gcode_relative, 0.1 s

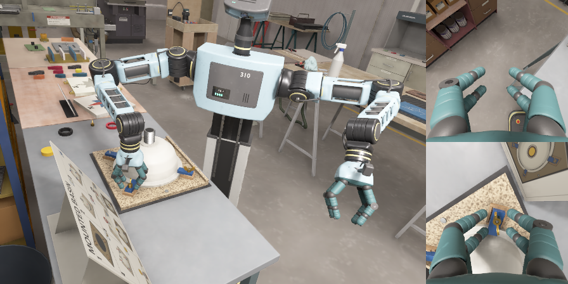R 443 -249 59, 1 0 -100, 29 -96 0, 31, tips 18 -23 131, 19 24 131, -19 24 131, -19 -23 131. L 555 383 231, 61 -1 -79, -1 -100 0, 38, tips 18 27 131, 19 -27 131, -19 -27 131, -19 27 130. Base. Camera 1177 127 712, -86 -14 -50, -23 96 13

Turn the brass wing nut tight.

T1 G91 G1 X0.2 Y-0.2 Z-0.3 A0.0 B-0.1 C1.1 S22.5
T1 M100 (thumb) 0.0 1.5 0.0
T1 M100 (index) 0.0 -1.3 0.0
T1 M100 (middle) 0.0 -1.0 0.0
T1 M100 (ring) 0.0 1.3 0.0
T2 G91 G1 X0.0 Y0.0 Z0.0 A0.0 B0.0 C0.0 S37.5
